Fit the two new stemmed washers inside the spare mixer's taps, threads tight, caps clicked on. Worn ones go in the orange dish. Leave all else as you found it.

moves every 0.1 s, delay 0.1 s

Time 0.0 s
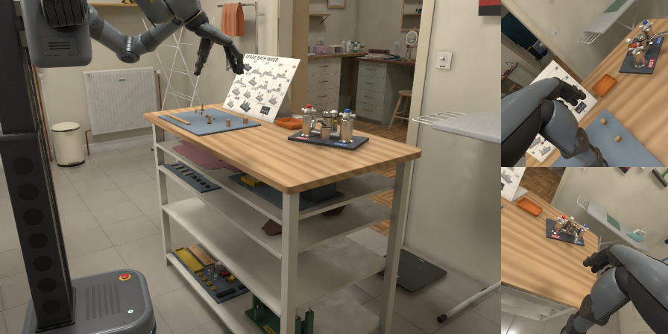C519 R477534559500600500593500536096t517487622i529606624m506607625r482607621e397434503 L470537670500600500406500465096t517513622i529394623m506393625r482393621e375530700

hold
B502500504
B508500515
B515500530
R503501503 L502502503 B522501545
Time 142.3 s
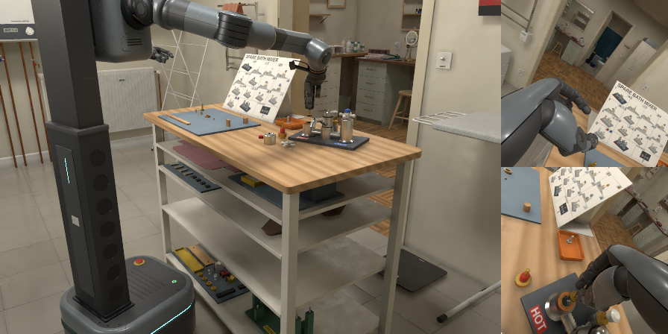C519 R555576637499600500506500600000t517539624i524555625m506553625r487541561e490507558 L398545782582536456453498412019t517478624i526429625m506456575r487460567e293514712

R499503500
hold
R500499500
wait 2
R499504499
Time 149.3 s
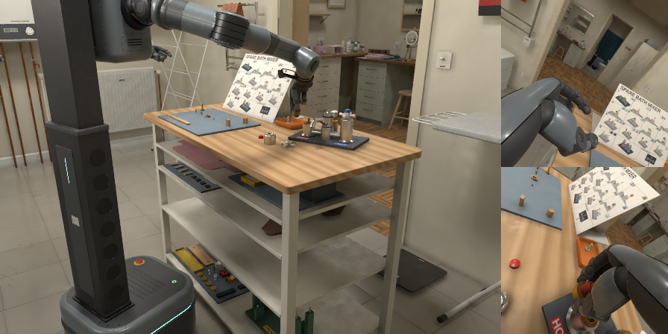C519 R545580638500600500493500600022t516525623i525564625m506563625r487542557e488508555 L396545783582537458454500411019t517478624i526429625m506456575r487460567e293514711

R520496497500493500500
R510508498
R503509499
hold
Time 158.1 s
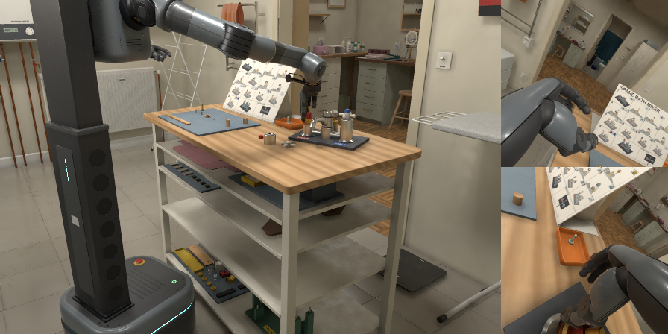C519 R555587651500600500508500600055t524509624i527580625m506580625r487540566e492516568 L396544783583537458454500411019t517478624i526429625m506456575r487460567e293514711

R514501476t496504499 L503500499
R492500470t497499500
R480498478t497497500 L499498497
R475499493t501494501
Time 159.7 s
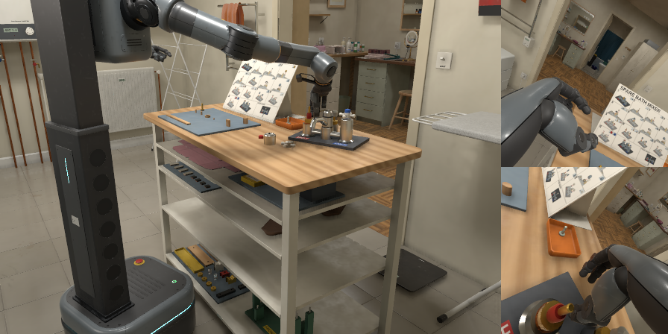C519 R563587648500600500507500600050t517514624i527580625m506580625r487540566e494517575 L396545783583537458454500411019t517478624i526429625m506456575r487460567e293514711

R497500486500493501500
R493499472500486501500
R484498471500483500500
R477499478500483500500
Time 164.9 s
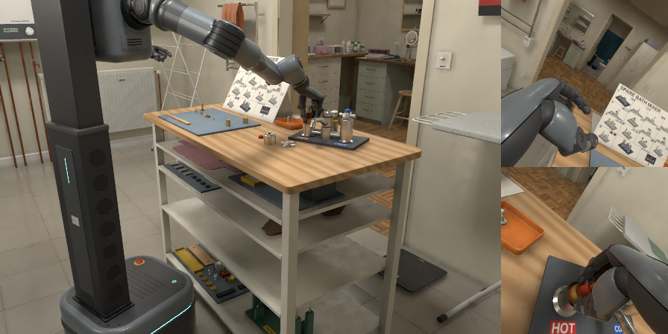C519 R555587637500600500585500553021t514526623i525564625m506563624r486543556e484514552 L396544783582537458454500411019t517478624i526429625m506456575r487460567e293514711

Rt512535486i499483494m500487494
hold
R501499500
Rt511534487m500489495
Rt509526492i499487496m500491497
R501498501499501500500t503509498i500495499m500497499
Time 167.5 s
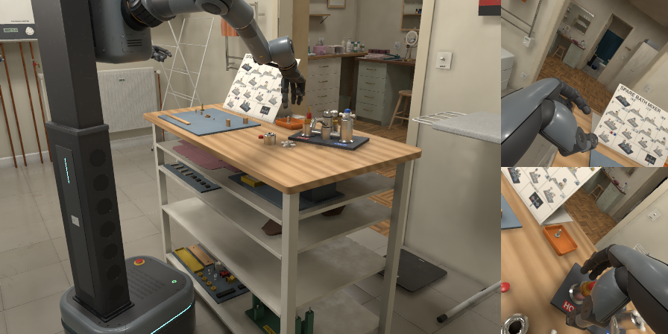C519 R536572629500600500550500587066t517506624i527587625m506588625r487540566e480484541 L396545783582537457454500411019t517478624i526429625m506456575r487460567e293514711

R477508491499482500500
R477508491499482501500e492510490
R477508491500482501500
R479510493500483501500
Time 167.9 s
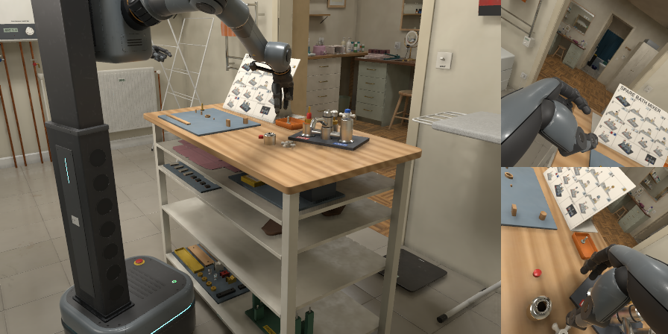C519 R526575625500600500525500597066t517506624i527587625m506588625r487540566e477484538 L396544783582537458454500411019t517478624i526429625m506456575r487460567e293514711

R483515494500485501500
R489524497500491500500
R494532498
R498530499e507511507 Le500501500
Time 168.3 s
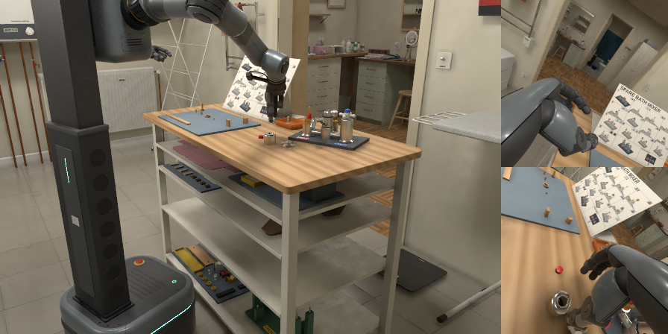C519 R519584623500600500507500600066t517506624i527587625m506588625r487540566e475489536 L396544783582537458454500411019t517478624i526429625m506456575r487460567e293514711

R500522500e505511505 Le500500500
R500512499
hold
hold
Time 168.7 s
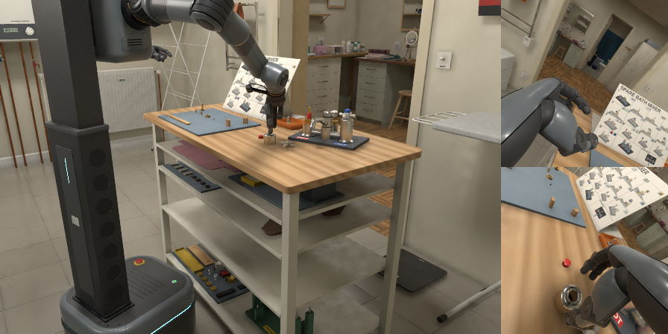C519 R519592623500600500508500600066t517506624i527587625m506588625r487540566e477494538 L397544783582537458454500411019t517478624i526429625m506456575r487460567e293514711

hold
R500509500i500498500m500497500
R499519500t500503500i500496500m500495500
R498522500i500496500m500495500
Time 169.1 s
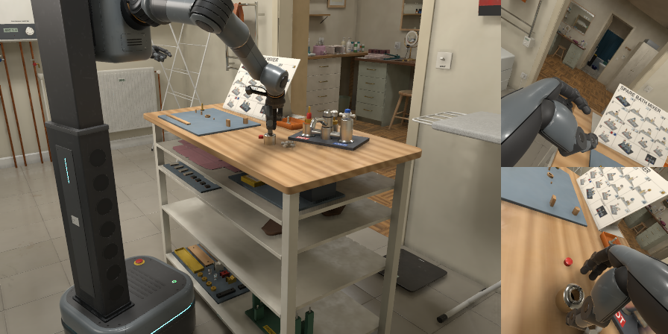C519 R519595623500600500508500600064t517506624i527586625m506586625r487540566e477495539 L396545783582537458454500411019t517478624i526429625m506456575r487460567e293514711

R498520499i500496500m500495500
R499512499t500503500i500495500m500495500
Rm500495500
Rt500503500i500495500m500495500
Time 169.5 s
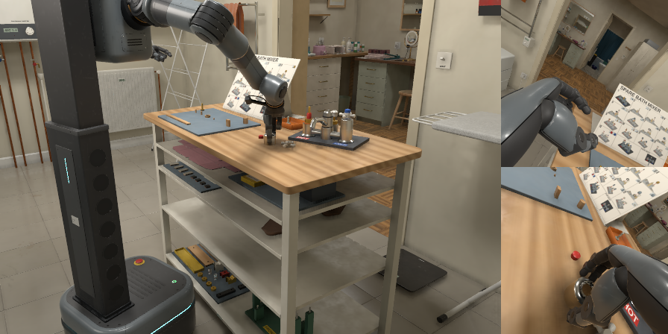C519 R519602623500600500508500600055t517509624i527581625m506580625r487540566e477502539 L397544783582537458454500411019t517478624i526429625m506456575r487460567e293514711

Rt500503500i500495500m500495500
Rt500503500i500495500m500495500
Rt500504500i499494500m500495500
Rt500504500i499494500m500495500
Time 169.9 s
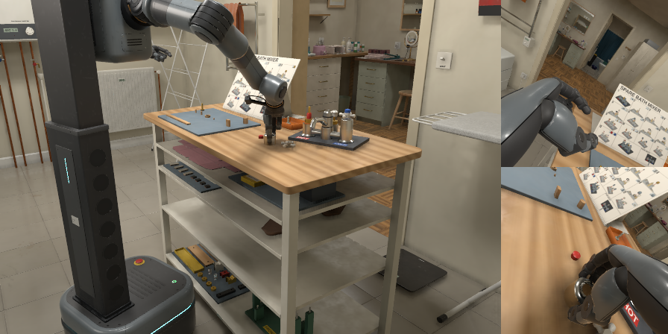C519 R518602623500600500508500600045t517512624i526575625m506574625r487540566e477502539 L396544783582537458454500411019t517478624i526429625m506456575r487460567e293514711

Rt500505500i499494500m500495500
Rt500505500i499494500m500495500
Rt500500499i500499500m500498500
Rt500506499i500497499m500499499
R500500500t501511498i500495498m500497498r500501498
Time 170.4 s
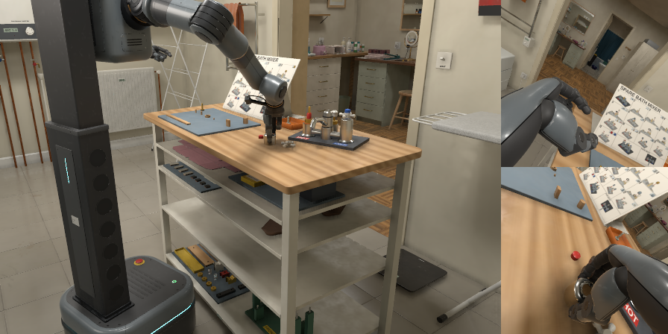C519 R518601623500600500508500600038t517514624i526570625m506569625r487540566e477502539 L396544783582537458454500411019t517478624i526429625m506456575r487460567e293514711

R500498500t501515498i499493498m500495498r500500497
R500490500r500500497
R501481500m500494499r500500497
R503473501r500500497
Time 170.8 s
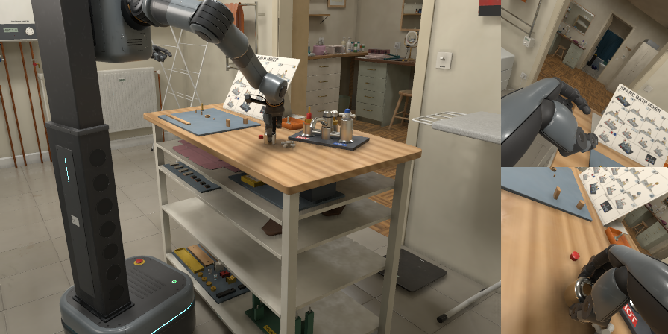C519 R519600623500600500508500600036t517516623i526570625m506569624r487540564e477501539 L397544783582537458454500411019t517478624i526429625m506456575r487460567e293514711

R508469503r500500497
R520467509e507485506
R533467513r500501497
R540467516
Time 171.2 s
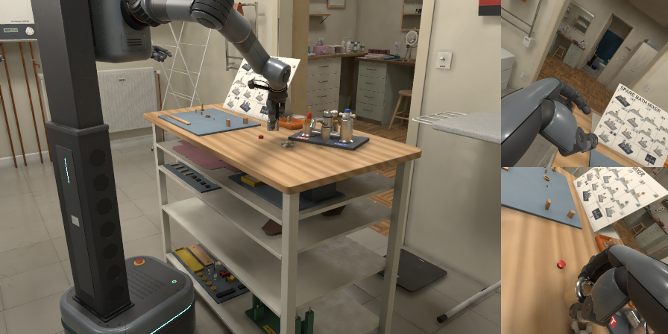C519 R523587624500600500508500600036t517516623i526570625m506568625r487540560e478492539 L396544783582537458454500411019t517478624i526429625m506456575r487460567e293514711

R541468516
R540468516r500501498
R540468516
R539471515
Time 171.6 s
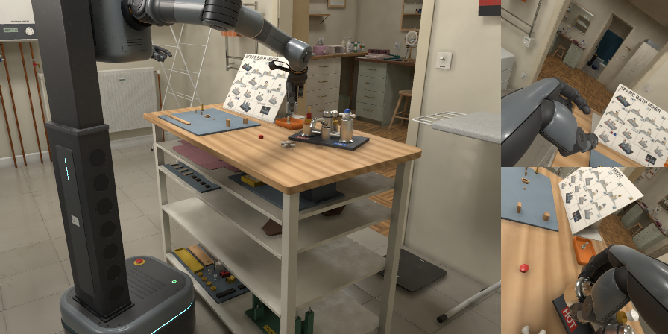C519 R540573631500600500507500600036t517516623i526570625m506568625r487541558e484496546 L397544783582537458454500411019t517478624i526429625m506456575r487460567e293514711

R536478514
R524495510
R511510504
R503511500
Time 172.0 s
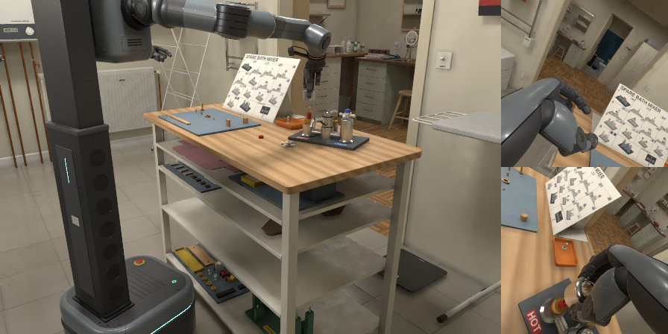C519 R555565637500600500507500600036t517516623i526570625m506568625r487542556e490503556 L397545783582537458454500411019t517478624i526429625m506456575r487460567e293514711

R500504500500500500500
hold
hold
R499509500
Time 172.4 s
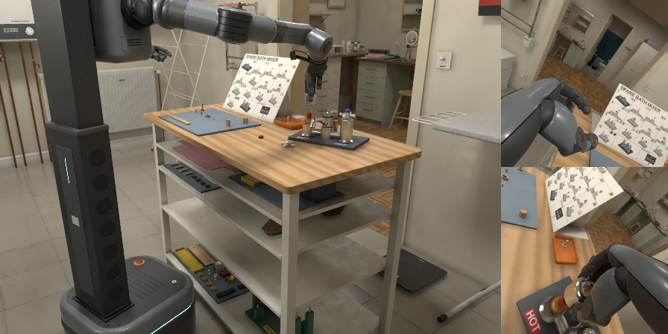C519 R556567637500600500507500600036t517516623i526570625m506568625r487542556e490504557 L396544783582537458454500411019t517478624i526429625m506456575r487460567e293514711

R499519499
R499526499
R500527500
R499526500e500510505
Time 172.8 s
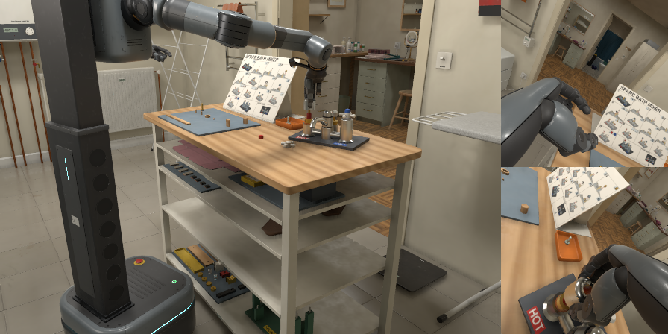C519 R556574637500600500507500600036t517516623i526570625m506568625r487542556e490508558 L396544783582537458454500411019t517478624i526429625m506456575r487460567e293514711

R499522500
R500517499
R499512500
R499506500
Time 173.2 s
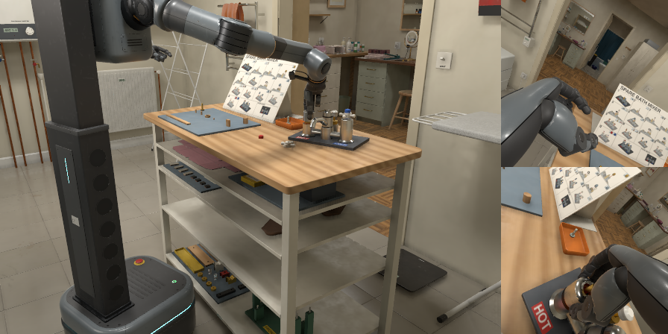C519 R556584637500600500507500600036t517516623i526570625m506568625r487542556e490513560 L397545783582537458454500411019t517478624i526429625m506456575r487460567e293514711

hold
hold
R500500500t501510499i500495499m500495498r500501500
Rt500503500i500498500m500498500r500501500
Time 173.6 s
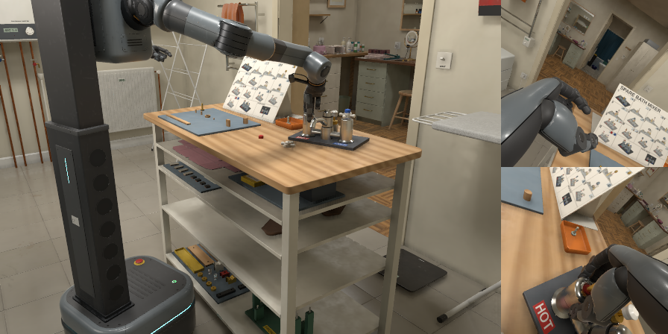C519 R555586637500600500508500600036t517516623i526570625m506568625r487542556e489513560 L397544783582537458454500411019t517478624i526429625m506456575r487460567e293514711

Rt500499500i500501500m500501500r500499500
Rt500499500i500501500m500502500r500499500
Rt500499500i500502500m500502500
R500499500t500498500i500503500m500503500
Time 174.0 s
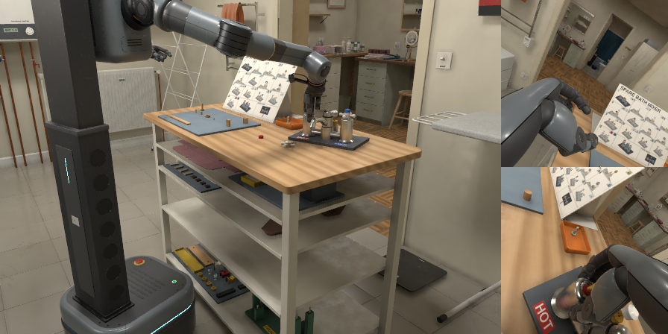C519 R555586637500600500508500600040t517514624i526571625m506570625r487542556e489513560 L396544783582537458454500411019t517478624i526429625m506456575r487460567e293514711

R500491500t500495500i501507500m500507500r500500502
R500481500t500493500i501511500m500512500r500499505
R500471500t500496500r500498506
R499466499t501500500r500499506
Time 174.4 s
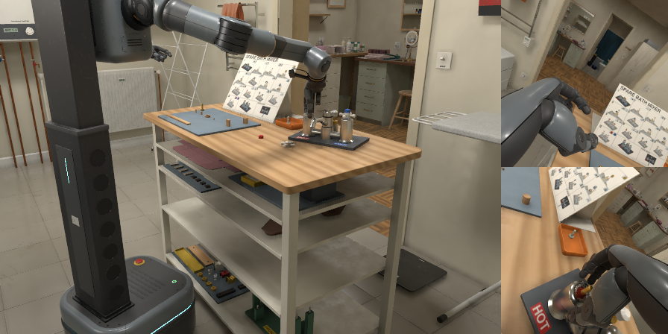C519 R556580637500600500508500600055t517509624i527580625m506580625r487541560e490511559 L397545783582537458454500411019t517478624i526429625m506456575r487460567e293514711

R496466495500499500500t500502500r500500505
R491471489500497500500
R481486478500493500500r500500502
R472502468500489501500e485480475
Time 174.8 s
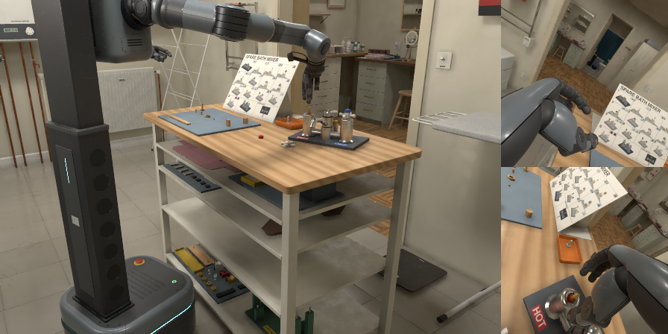C519 R553567634501600500504500600057t517510624i527583625m506583625r487540566e489503554 L396545783582537457454500411019t517478624i526429625m506456575r487460567e293514711

R468510463500488501500r500500501
R468513463500488501500
R472520468500490501500
R479526476500492501500
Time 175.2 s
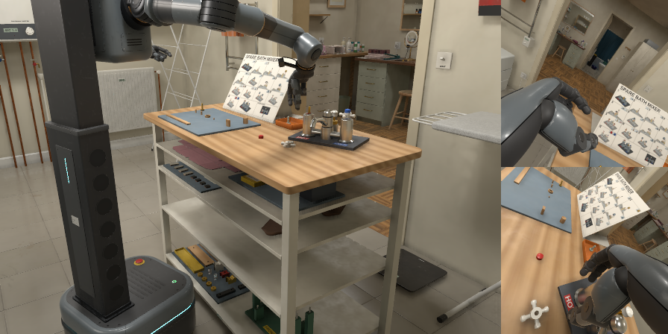C519 R539572618501600500487500599056t517510624i527583625m506583625r487540567e481496543 L396544783582537457454500411019t517478624i526429625m506456575r487460567e293514711

R489531487
R496535495e500516503
R500535499e503518507
R500534500
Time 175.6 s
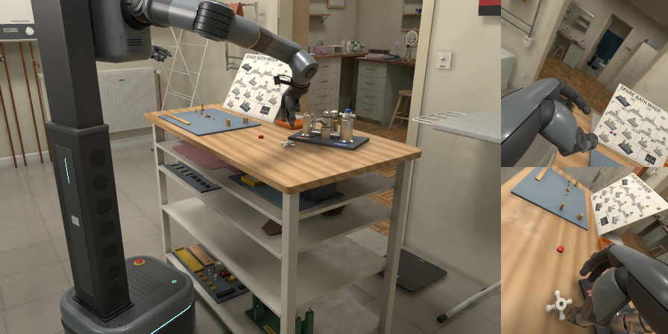C519 R535586614500600500482500598056t517510624i527583625m506583625r487540567e478501540 L396544783582537458454500411019t517478624i526429625m506456575r487460567e293514711

R499528500
R499520499
R500511499
hold
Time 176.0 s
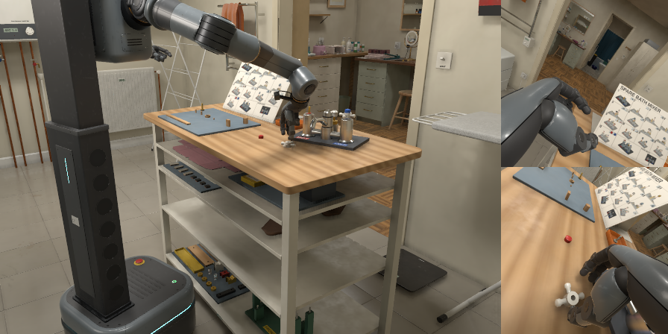C519 R535597614500600500482500598056t517510624i527583625m506583625r487540567e478510543 L396544783582537458454500411019t517478624i526429625m506456575r487460567e293514711

hold
hold
hold
R499507500t500503500i500498500m500497500
R499514500500499500500t500505500i500495500m500495500
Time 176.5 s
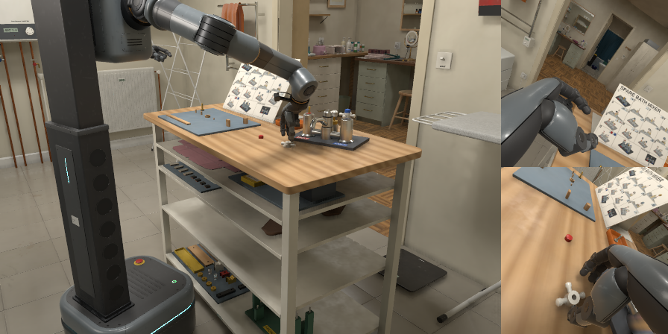C519 R535597614500600500482500598056t517510624i527583625m506583625r487540567e478510543 L396544783582537458454500411019t517478624i526429625m506456575r487460567e293514711

R499517499m500495500
R499515499t500504500i500495500m500494500
R500508500t500504500i500495500m500494500
R500502500t500504500i500495500m500494500
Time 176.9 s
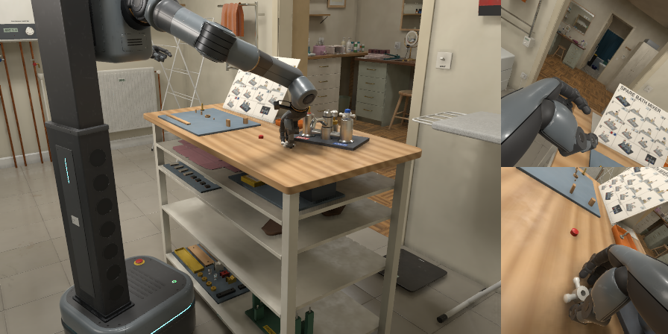C519 R534604614500600500481500598045t517515624i526577625m506576625r487540567e478515545 L397544783582537458454500411019t517478624i526429625m506456575r487460567e293514711

Rt500504500i499495500m500495500
R500501499499500500500t500504500i499494500m500495500
Rt500504500i499494500m500495500
Rt500505500i499494500m500495500
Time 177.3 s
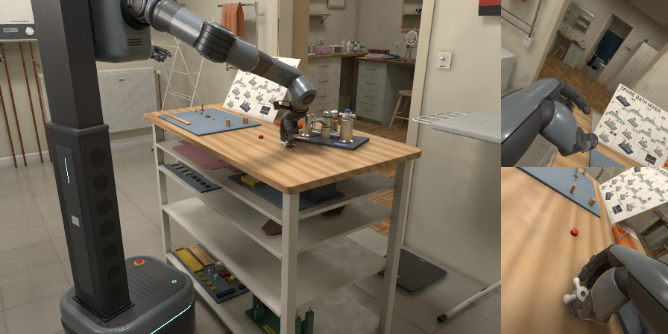C519 R534604614500600500481500598034t517520624i526571625m506570625r487540567e478515545 L396545783582537458454500411019t517478624i526429625m506456575r487460567e293514711

Rt500505500i499494500m500495500
Rt500501500i500498500m500499500
Rt500505499i500496499m500498499r500500499
Rt501509498i500495498m500496498r500500497
R500500499t501510498
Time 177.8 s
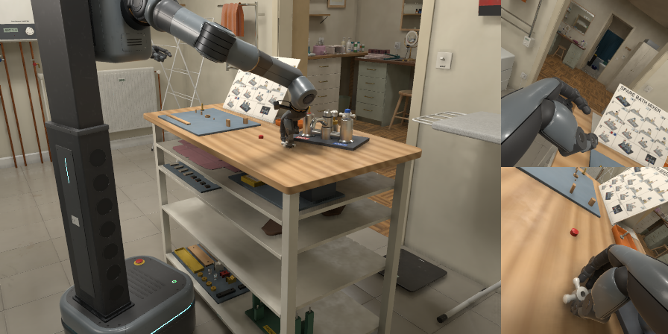C519 R534604614500600500481500598030t517522624i525569625m506567625r487540566e478515545 L396545783582537458454500411019t517478624i526429625m506456575r487460567e293514711

R500492499t501510498i499494498m500495498r500500497
R500482500i500495499r500500497
R500475501r500500497e501481493
R500472500r500500497e503478494
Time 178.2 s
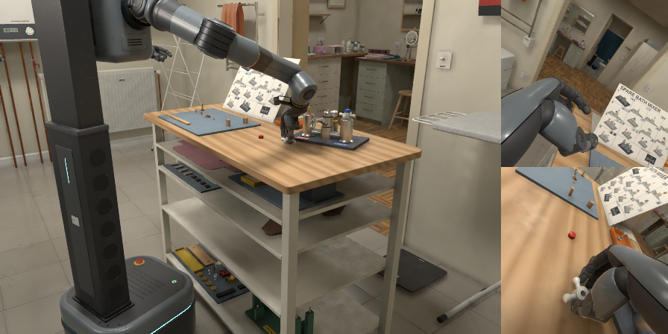C519 R534599613500600500481500598028t517523624i525567624m506567624r487541562e478513544 L397544783582537457454500411019t517478624i526429625m506456575r487460567e293514711

R500471500
R501471501r500501497
R502471502
R504470505
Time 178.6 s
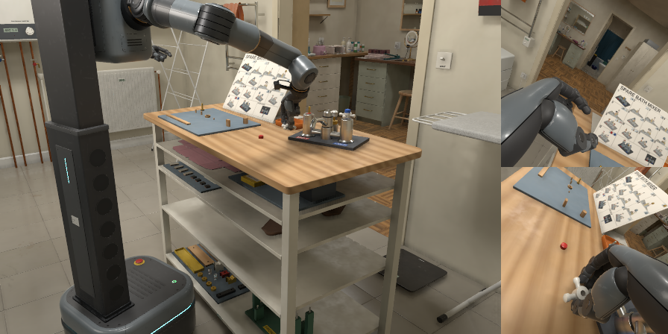C519 R535586614500600500481501598027t517523623i525567624m506566624r487541559e478503541 L397544783582537457454500411019t517478624i526429625m506456575r487460567e293514711

R513471516t500509498r500501498
R523473527
R529475534e522504527
R531477537
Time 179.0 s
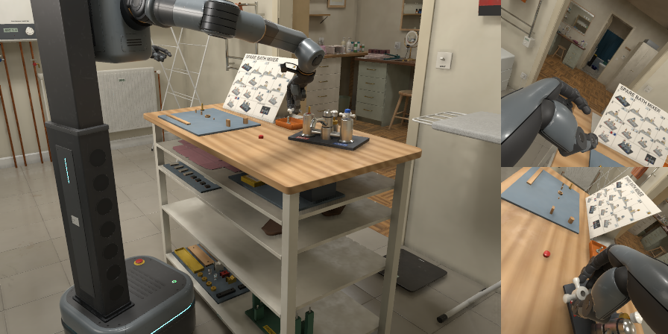C519 R541574622500600500481500598028t517522623i525567624m506566624r486542556e482500545 L396544783582537458454500411019t517478624i526429625m506456575r487460567e293514711

R531479537
R527485533
R517498522
R508510511
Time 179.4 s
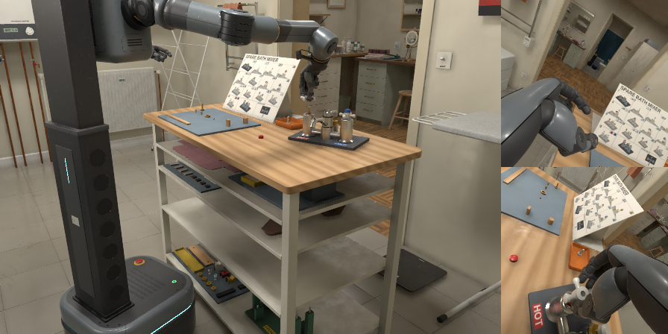C519 R554566637499600499481500598028t517522623i525567624m506566624r486542556e491506560 L397545783582537458454500411019t517478624i526429625m506456575r487460567e293514711

R503510503
hold
hold
R499500500
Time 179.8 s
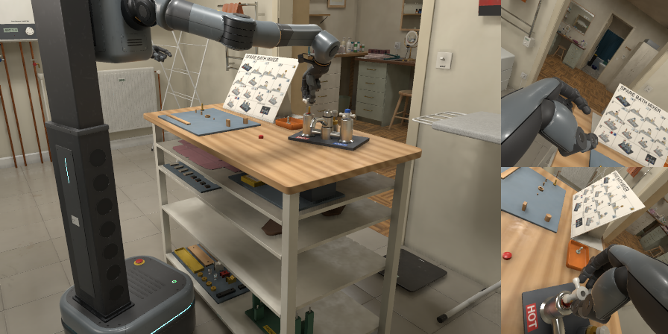C519 R555569638500600499481500598028t517522623i525567624m506566624r486542556e493509564 L397544783582537458454500411019t517478624i526429625m506456575r487460567e293514711

hold
R500504499
R500508497
R499512498
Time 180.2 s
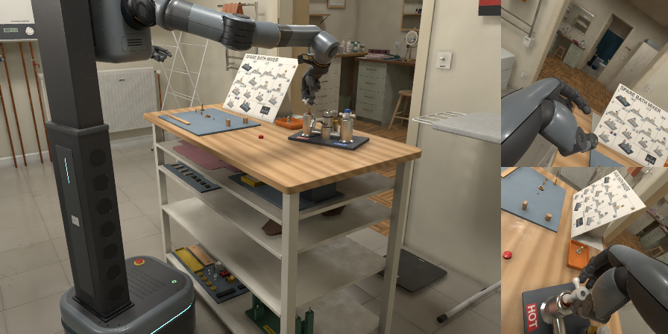C519 R555571638500600500481500598028t517522623i525567624m506566624r486542556e492510564 L396545783582537458454500411019t517478624i526429625m506456575r487460567e293514711

R499514499
R499515500
R500512500
R500507499
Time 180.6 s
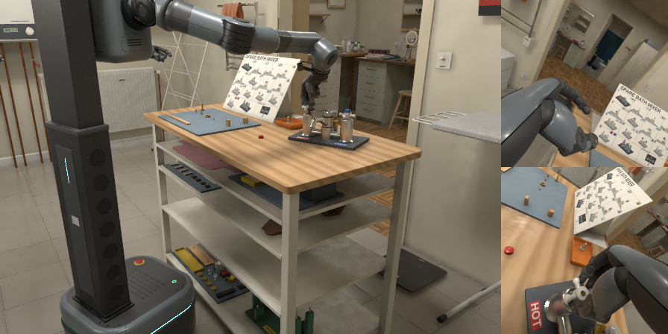C519 R555577638500600500481500598028t516522623i525567624m506567624r486542556e492512564 L397545783582537458454500411019t517478624i526429625m506456575r487460567e293514711

hold
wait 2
R500500500t501505500i500498500m500497500
R500501500t501500500i500500501m500499500
Rt500499500i500501500m500501500
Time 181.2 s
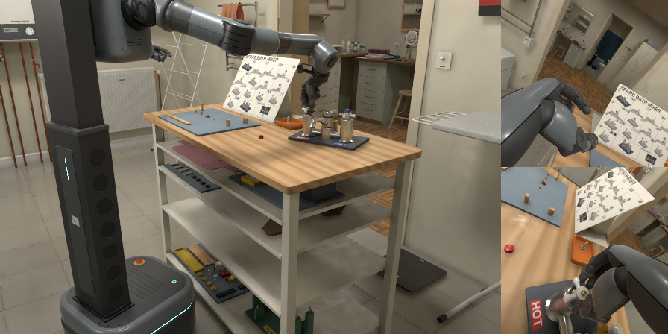C519 R555578638500600500481500598028t516522623i525567625m506567625r486542556e492513565 L396545783582537458454500411019t517478624i526429625m506456575r487460567e293514711

Rt500498499i500502499m500502499
Ri500502499m500502499
R500498500t500497500i500503500m500503500
R500490500t500493500i501511500m500511500r500499504
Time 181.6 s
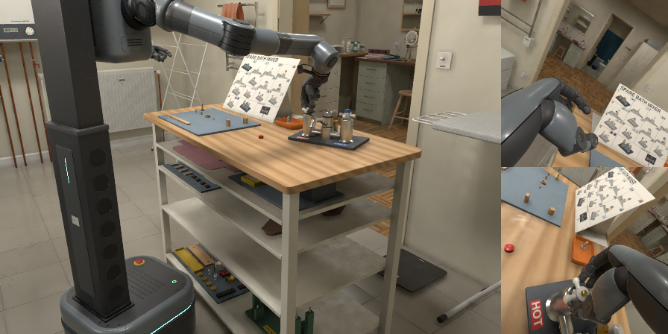C519 R555578638500600500481500598032t517520623i526569624m506569624r486542556e492513565 L396544783582537458454500411019t517478624i526429625m506456575r487460567e293514711

R499481500t500495500i501510500m500509500r500498506
R496474500t500497500i501506500r500498508
R490473501m500501500e499480487
R477489502r500500504e494484481
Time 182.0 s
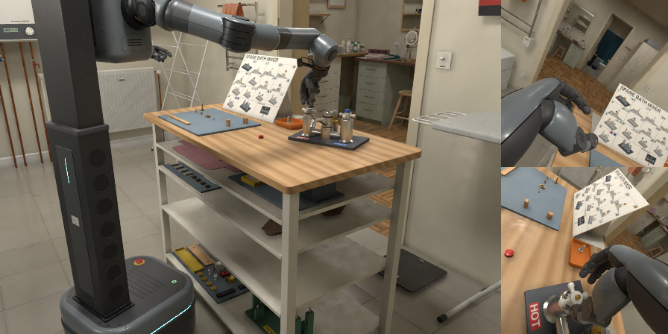C519 R554571638500600499481501598047t516515623i526579624m506579624r487540562e492509563 L397545783582537457454500411019t517478624i526429625m506456575r487460567e293514711

R463511502500501500500e489490476
R457522503
R456523504r500500501
R457524504
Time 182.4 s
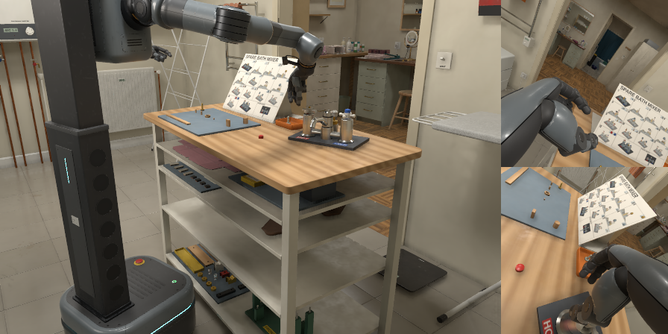C519 R538574639500600499482501598048t516515623i526579625m506579624r487540566e487503551 L396544783582537457454500411019t517478624i526429625m506456575r487460567e293514711

R457524504
R457524503
R459525503
R468529502
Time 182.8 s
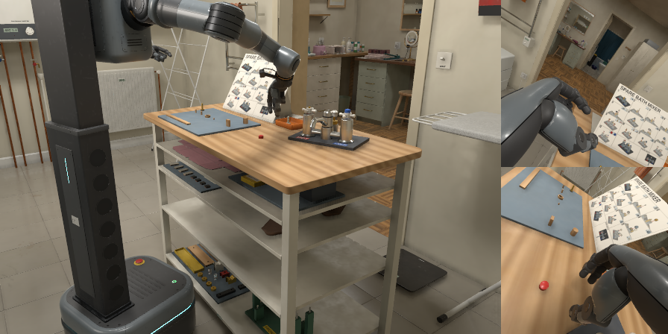C519 R521583640500600499482501598047t516515623i526579625m506579624r487540567e484502547 L397544783582537457454500411019t517478624i526429625m506456575r487460567e293514711

R478532502
R490527501
R498520500
R500511500
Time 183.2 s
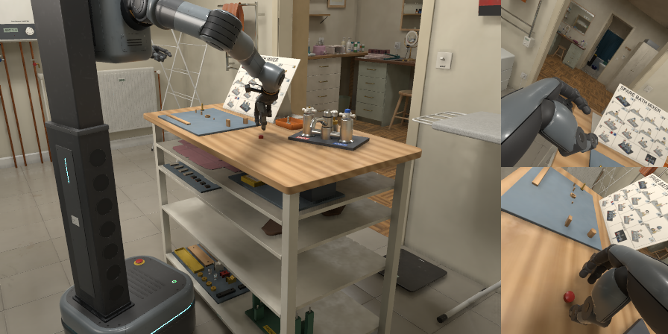C519 R511595641500600500482500598047t516515623i526579625m506579624r487540567e482508547 L396544783582537458454500411019t517478624i526429625m506456575r487460567e293514711

R500503500
hold
hold
R499506499t500503500i500498500m500497500
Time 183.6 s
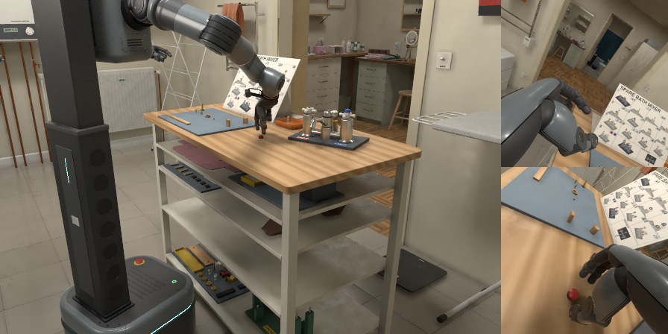C519 R511598641500600500482500598047t516515623i526579625m506579624r487540567e482510547 L396544783582537458454500411019t517478624i526429625m506456575r487460567e293514711

R498512499t500505500i500495500m500495500
R498513499
R499511499t500504500i500495500m500495500
R499507499500499500500t500503500i500495500m500495500
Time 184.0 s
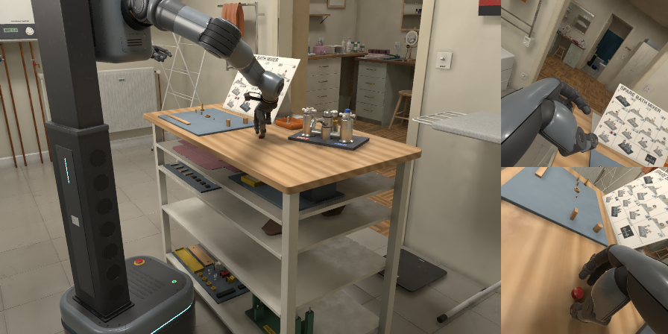C519 R511602641500600500482500598040t516518623i526575625m506574624r487540567e481513548 L397544783582537458454500411019t517478624i526429625m506456575r487460567e293514711

Rt500503500i500496500m500495500
Rt500503500i500495500m500495500
R500501499t500503500i500495500m500495500
Rt500504500i500495500m500495500
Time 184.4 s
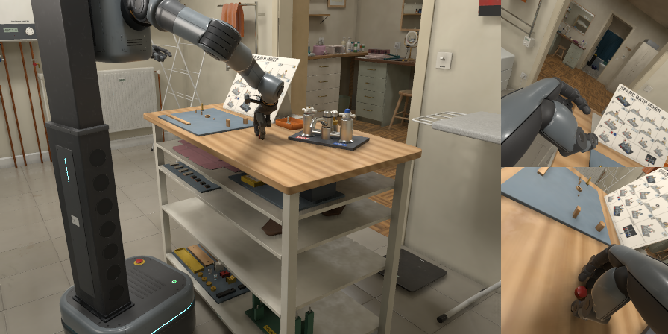C519 R510604641500600500481500598031t517522623i526570625m506568624r487540567e481514548 L396544783582537458454500411019t517478624i526429625m506456575r487460567e293514711

Ri500495500m500495500
Rt500504500i500495500m500495500
Rt500504500i499494500m500495500
Rt500504500i499494500m500495500
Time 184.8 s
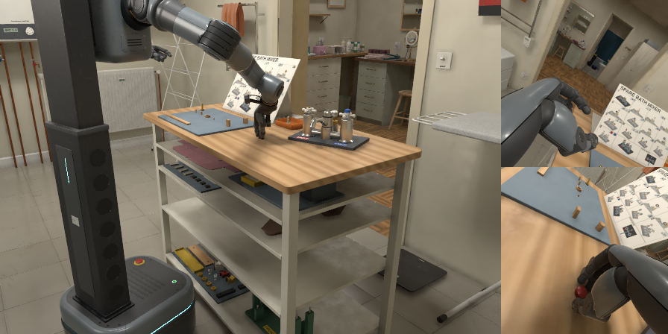C519 R510604641500600500481500598021t517526623i525565625m506562624r487540567e481514548 L396544783582537458454500411019t517478624i526429625m506456575r487460567e293514711

Rt500504500i499494499m500495500
Rt500504500i499493499m500495500
Rt500499500i500496500m500501500
Rt501504499i500498499m500499499
